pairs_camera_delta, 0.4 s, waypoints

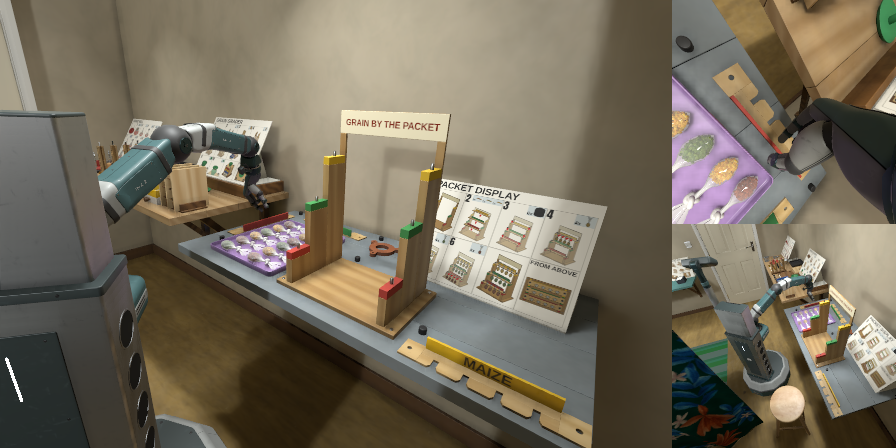R -287 -67 1275, 55 82 16, -68 33 66, 12, tips 15 28 124, 15 65 126, 6 44 74. Base. Camera 446, 4 -94 -33

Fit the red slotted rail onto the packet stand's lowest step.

position x=+0 y=+2 z=+2 rotation rx=+0.1 ry=-0.2 rz=-0.2 grip=-1 thumb thumb_x=+0 thumb_y=+2 thumb_z=+0 index index_x=+0 index_y=-2 index_z=+0 middle middle_x=+0 middle_y=+0 middle_z=+0 | base forward=+0 left=+0 turn_left=+0.0
